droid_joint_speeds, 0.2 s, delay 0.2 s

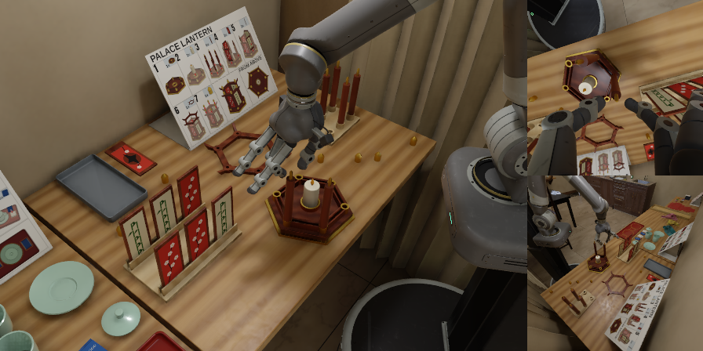R joints -7 12 -10 120 -10 54 -60, 505 -7 221, 3 2 -100, 76 65 4, 33, tips 0 -29 176, 30 123 159, 0 27 178, -30 124 157. Torso joints 757. Base. Camera 457 806 969, 10 -71 -69, -99 -16 2

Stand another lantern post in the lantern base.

[0.36, -0.08, -0.20, 0.06, 0.01, 0.04, -0.43, 0.78, 0.000, 0.000, 0.000, 0.000, 0.000, 0.000, 0.000, 0.000, 0.000, 0.000, 0.000, 0.000, 0.000, 0.000, 0.000, 0.00]
